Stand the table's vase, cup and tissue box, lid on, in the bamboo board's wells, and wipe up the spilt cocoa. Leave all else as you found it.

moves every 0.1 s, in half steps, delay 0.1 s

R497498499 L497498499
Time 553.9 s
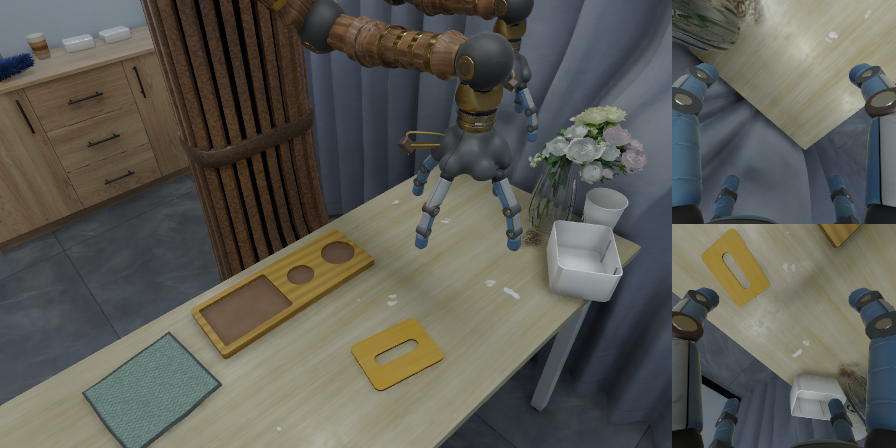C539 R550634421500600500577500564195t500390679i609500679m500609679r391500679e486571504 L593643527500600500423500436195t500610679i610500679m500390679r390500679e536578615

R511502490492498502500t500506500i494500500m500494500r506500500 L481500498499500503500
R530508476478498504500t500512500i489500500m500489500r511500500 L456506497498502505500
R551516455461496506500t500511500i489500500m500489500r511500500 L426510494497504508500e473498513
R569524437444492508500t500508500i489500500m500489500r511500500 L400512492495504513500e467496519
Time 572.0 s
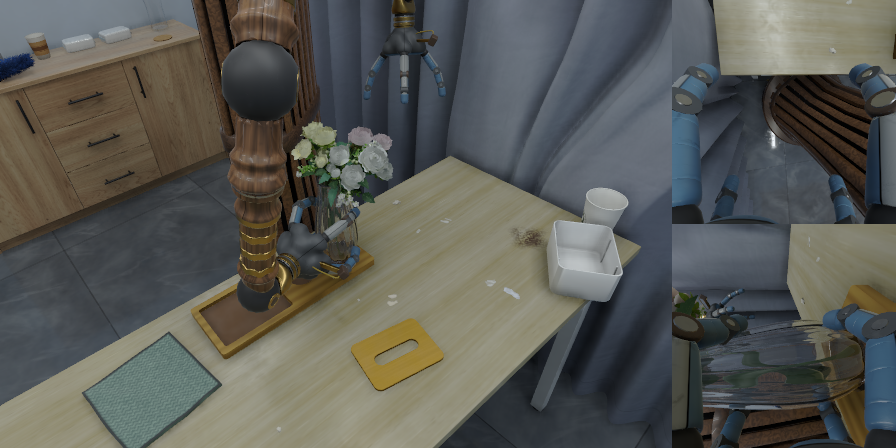C539 R488674463551516585434570526125t500429678i576498679m497574679r433502679e470561408 L540644580500596471490471405195t500610679i610500679m500390679r390500679e458559661

Rt499524496i454522488m522457488r539478487
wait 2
R500498502t499513499i471508496m509473496r525492495
Rt500501500i497501500m501498500r502499500
Rt500499500i501500500m500501500r499500500
R500498502t500499500i501501500m500501500r499499500
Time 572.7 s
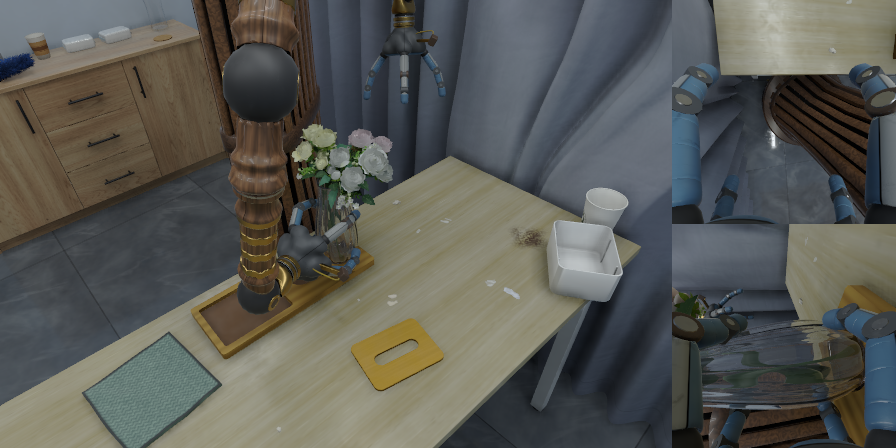C539 R488675463551516585434570526127t500428679i577497679m496575679r432504679e470561408 L540644580500596471490471405195t500610679i610500679m500390679r390500679e458559661

Rt500498500i502501500m501501500r499498500
Rt500498500i502501500m501502500r498498500
Rt500492500i507502500m502508500r488498500
Rt500486500i514502500m503514500r480497500
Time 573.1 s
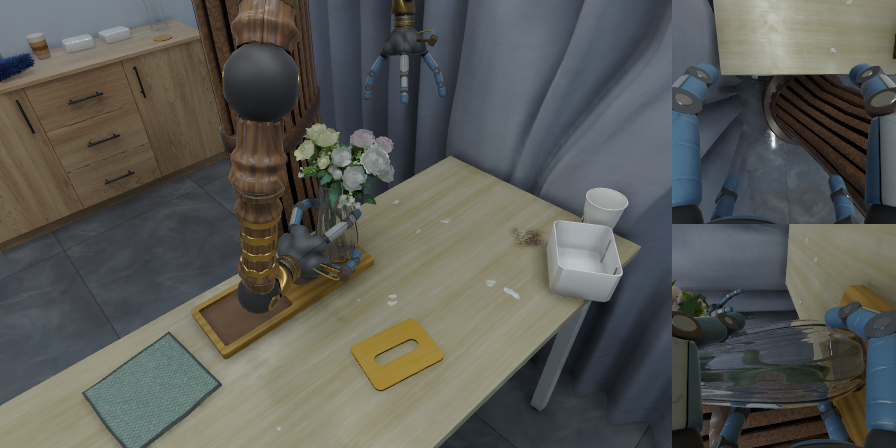C539 R488674463551516585434570526133t500425679i580498679m497577679r430502679e470561408 L540644580500596471490471405195t500610679i610500679m500390679r390500679e458559661

Rt500489500i510502500m503509500r485498500
Rt500496500i503501500m502502500r494499500
Rt500501500i497500500
Ri496500500
R495498493
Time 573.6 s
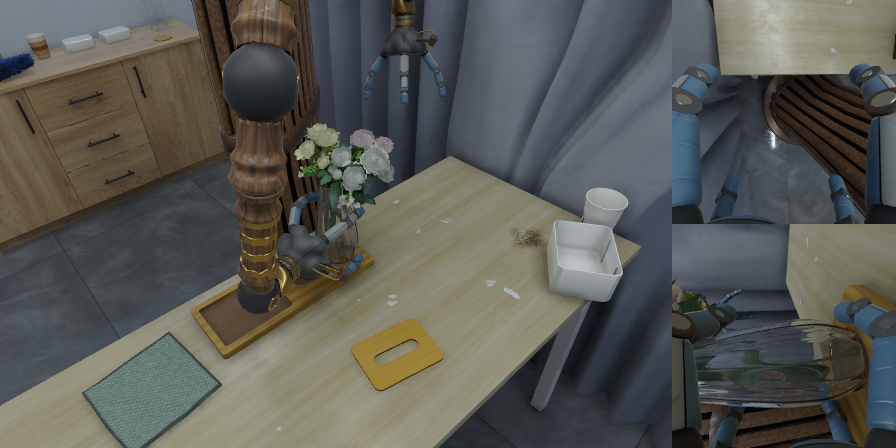C539 R488674463551516585434570526153t500414679i588500679m500587679r414500679e470561408 L540644580500596471490471405195t500610679i610500679m500390679r390500679e458559661

R486498477i498500500
R477498461
R470498449
R465498442
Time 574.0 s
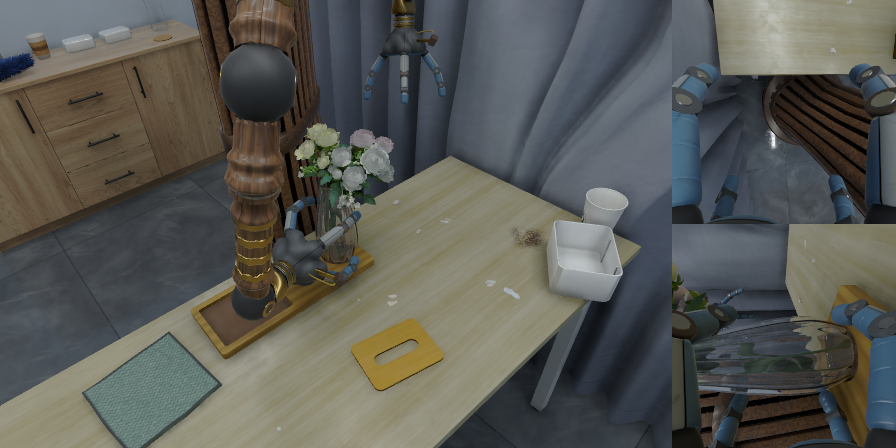C539 R484674457551516585434570526153t500414679i586500679m500586679r414500679e467562410 L540644580500596471490471405195t500610679i610500679m500390679r390500679e458559661

R463496441
R468496449
R475498460
R484498476
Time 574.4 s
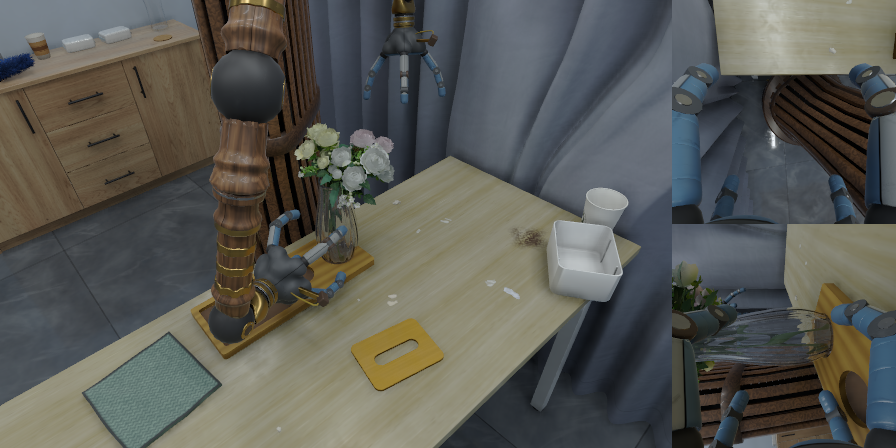C539 R476674444551516585434570526153t500414679i586500679m500586679r414500679e462567417 L540644580500596471490471405195t500610679i610500679m500390679r390500679e458559661

R495498493
hold
hold
hold
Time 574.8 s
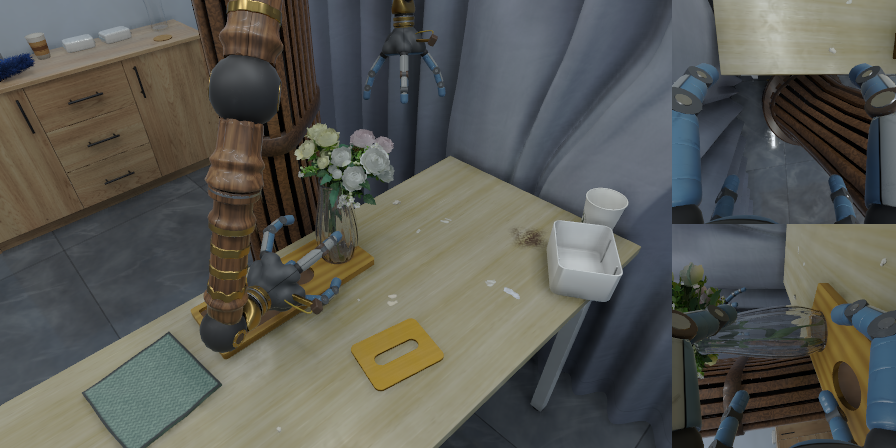C539 R475674442551516585434570526153t500414679i586500679m500586679r414500679e462568418 L540644580500596471490471405195t500610679i610500679m500390679r390500679e458559661

R519496486498510498500t500504500i495500500m500496500r504500500
R543494468497522495500t500510500i489500500m500490500r510500500
R563490452493534494500t500511500i488500500m500489500r511500500
R580488439491544492500t500508500i488500500m500488500r511500500
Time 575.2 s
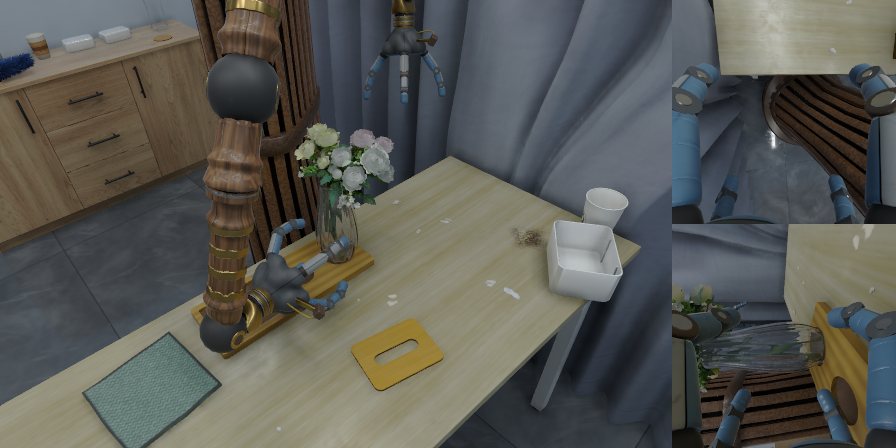C539 R484673435563516576441573534135t500423679i577500679m500578679r422500679e461565415 L540644580500596471490471405195t500610679i610500679m500390679r390500679e458559661

R588486430492548490500t500504500i488500500m500488500r511500500
R589486432492548490500t500504500i495500500m500490500r510500500
R589486432492550490500t500505500i495500500m500495500r505500500
R591486433492550490500t500499500i499500500m500499500r501500500
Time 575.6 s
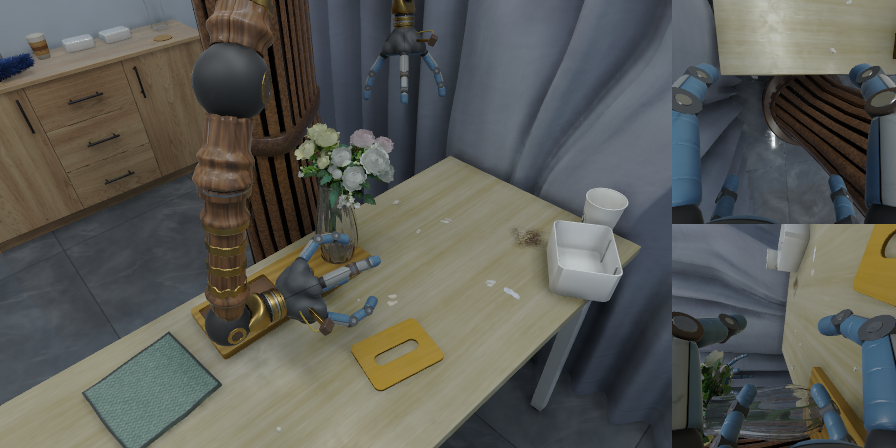C539 R505670419587514548461579548117t500429679i567500679m500566679r433500679e458560410 L540644580500596471490471405195t500610679i610500679m500390679r390500679e458559661

R591486433492550490500t500507499i486500498m500487498r512500498
R592486431492550490500t500502500i498500500m500499500r502500500
R591488433492550490500t500505500
R593488433492550490500
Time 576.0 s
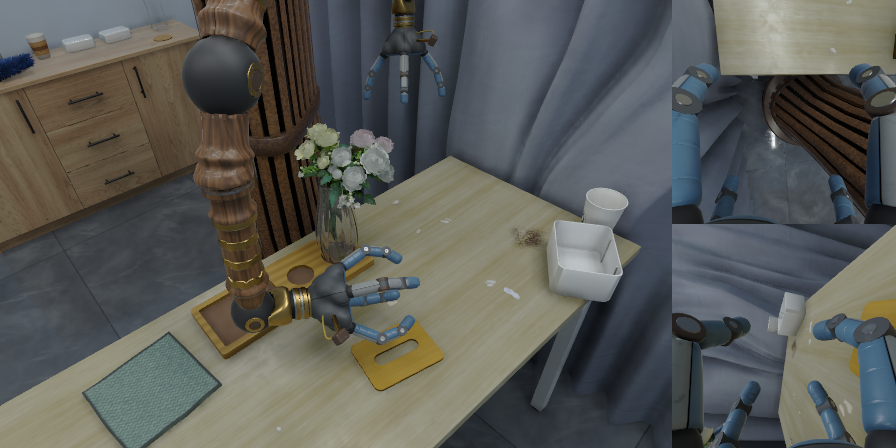C539 R526667402599508513486584553110t500433679i562500679m500563679r437500679e457558408 L540644580500596471490471405195t500610679i610500679m500390679r390500679e458559661

R593488433492550490500m500502500
R593486433492550490500
R595484436494550491500e501524527
R598478440498548491500
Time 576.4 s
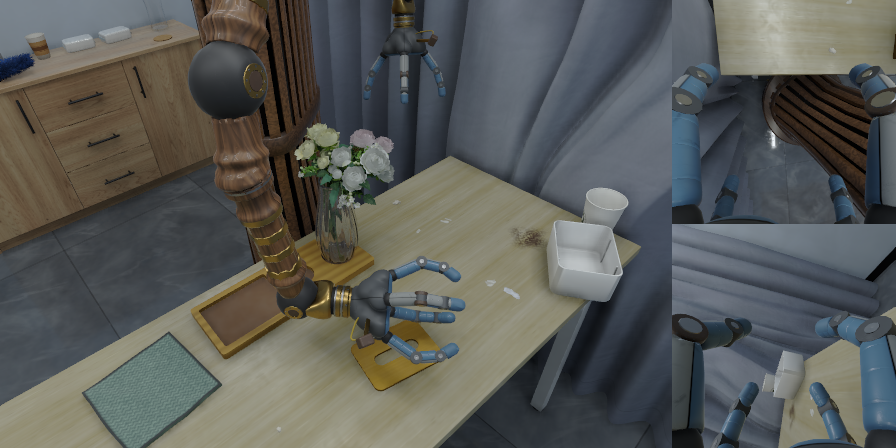C539 R547664385597500476511587548110t500435679i564500679m500565679r436500679e458562412 L540644580500596471490471405195t500610679i610500679m500390679r390500679e458559661

R600468451508544489500
R602456461520538490500
R600442478533530490500
R598432491541522488500
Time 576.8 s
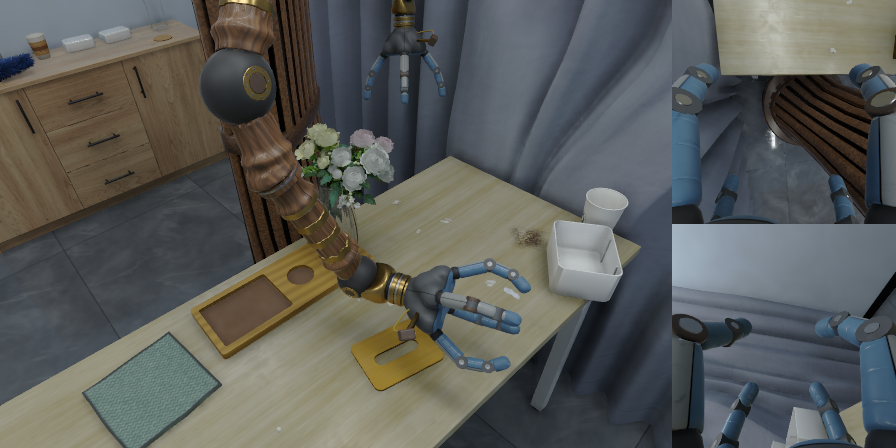C539 R569655375586499450532578554110t500435679i564500679m500565679r436500679e459563413 L541644580500596471490471405195t500610679i610500679m500390679r390500679e458559661

R595426507550516486500
R591424527556512485500
R582430549561512482500
R573442572564516478500
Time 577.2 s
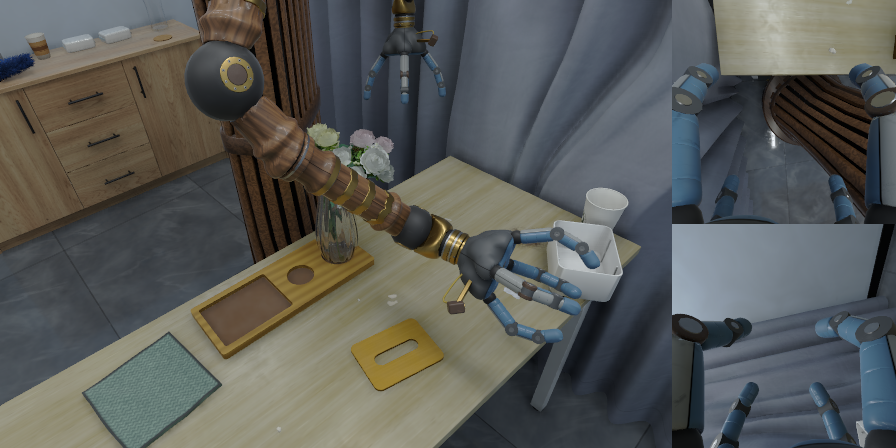C539 R588640380581513442547545576110t500435679i564500679m500565679r436500679e455561412 L541644580500596471490471405195t500610679i610500679m500390679r390500679e458559661

R561460594562518478500e497534544
R549474608559520479500e505542554
R540484612555520481500e510548563
R536490615555520481500e515550568
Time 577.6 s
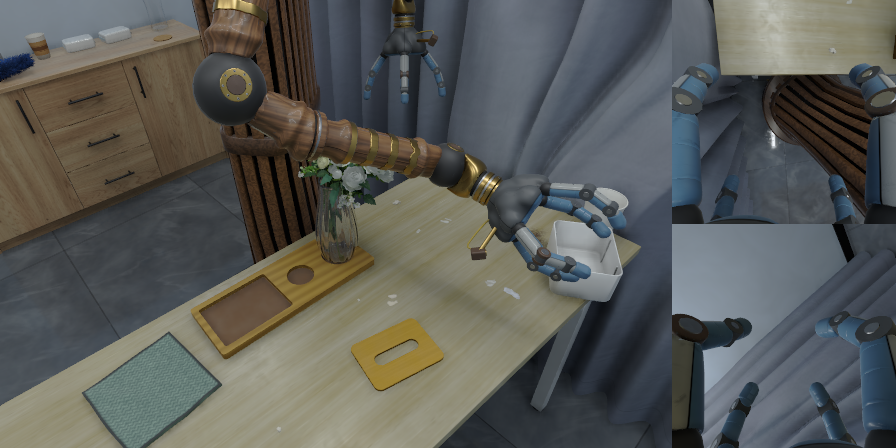C539 R600635402575528440563499578110t500435679i564500679m500565679r435500679e456570424 L541644580500596471490471405195t500610679i610500679m500390679r390500679e458559661

R534492615555522481500e518546571
R534494615555522481500e524544574
R536496613555520483500e530542575
R539500610551520488500e538540575
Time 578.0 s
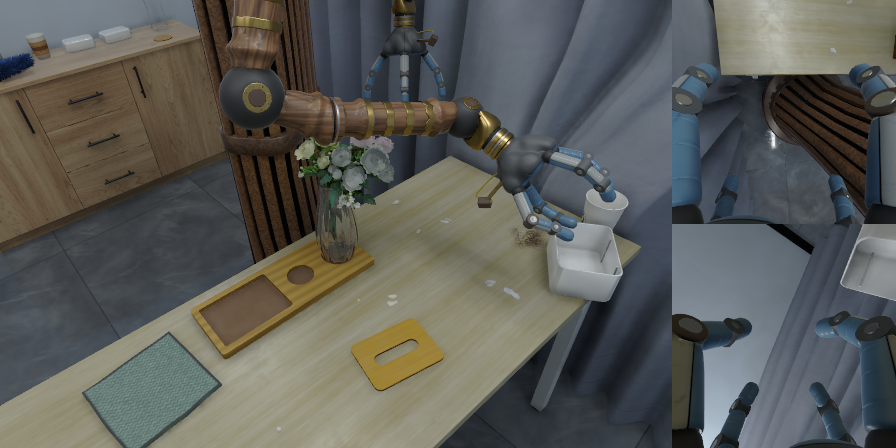C539 R608634428570543443572459556110t500435679i564500679m500565679r436500679e461580441 L541644580500596471490471405195t500610679i610500679m500390679r390500679e458559661

R546508607548520493500e551538580
R550516604547518499500e562534588
R556524597543516509500e572532598
R558530585538516514500e580526606
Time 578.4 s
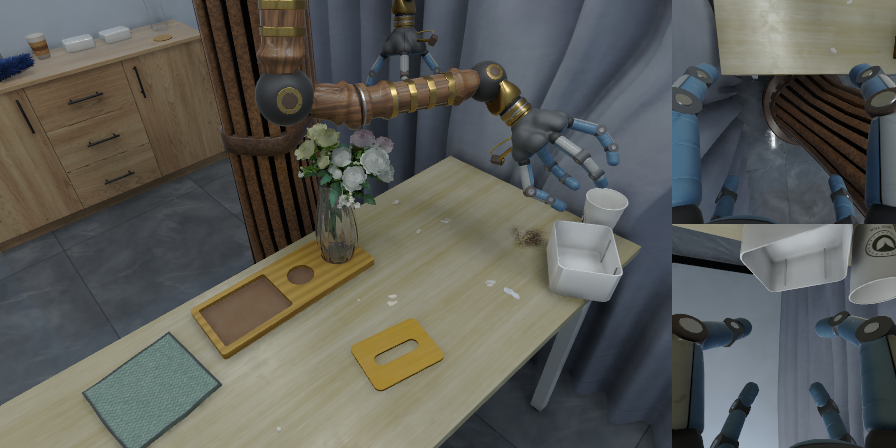C539 R619638451562562452578443527110t500435679i564500679m500565679r436500679e475588461 L541644580500596471490471405195t500610679i610500679m500390679r390500679e458559661

R554532574531512517500e582516607
R549532559523508519500e580508608
R547534550520508520500e586498611
R546536546518506524500e593488607
